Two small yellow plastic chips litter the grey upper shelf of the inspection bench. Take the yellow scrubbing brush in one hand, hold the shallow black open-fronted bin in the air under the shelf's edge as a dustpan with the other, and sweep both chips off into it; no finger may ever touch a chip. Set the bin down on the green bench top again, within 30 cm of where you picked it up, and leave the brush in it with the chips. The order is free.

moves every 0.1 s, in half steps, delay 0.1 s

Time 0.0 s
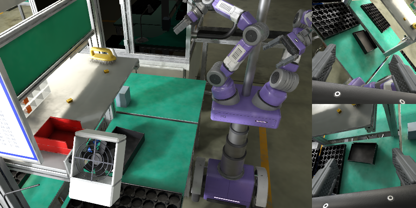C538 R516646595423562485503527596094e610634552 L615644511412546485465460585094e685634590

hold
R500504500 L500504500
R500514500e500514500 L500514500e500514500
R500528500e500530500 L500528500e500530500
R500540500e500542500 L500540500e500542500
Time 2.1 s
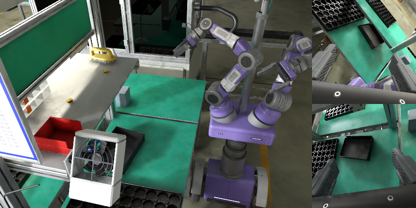C538 R516679595423562485503527596094e610668552 L615678511412546486465460585094e685668590

hold
hold
R490520492504496499472
R480542482510490498500
R468566472514484499500
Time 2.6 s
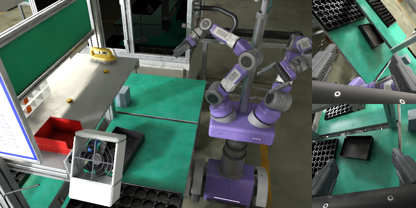C538 R516681594423562485502526597094e610668552 L615678511412546485465460585094e685668590

R460582463518480498500
R455592460520478498500
R453592461520476498500
R453592463518476496500
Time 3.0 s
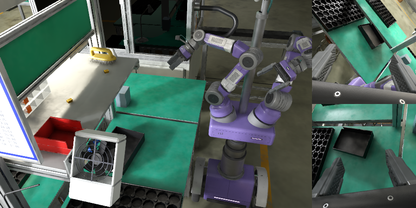C538 R507697587426565482489514598066e611667553 L615678511412546485465460585094e685668590

R451592463515476495500
R449592464515476495500
R448590466516476497500
R446588466516474497500
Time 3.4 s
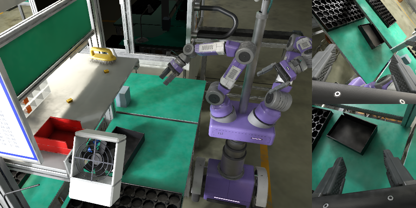C538 R497717579432570478471502596066e604662562 L615678511412546486465460585094e685668590

R444588467513474495500
R441588470511474494500
R439588470509474494500
R437586472509472494500
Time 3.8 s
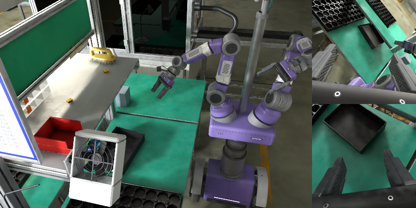C538 R485736572440575473453494588066e586657576 L615678511412546486465460585094e685668590

R435584473507472494500
R432582475505472495500
R428580478503470493500
R426578481501470494500
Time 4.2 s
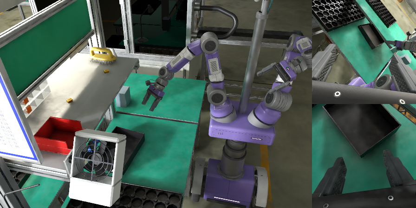C538 R472754566450579466435492576066e559659584 L615678511412546486465460585094e685668590

R425576483499470496500
R421572484497468496500
R418568487495468497500e391580515
R416564491493470497500
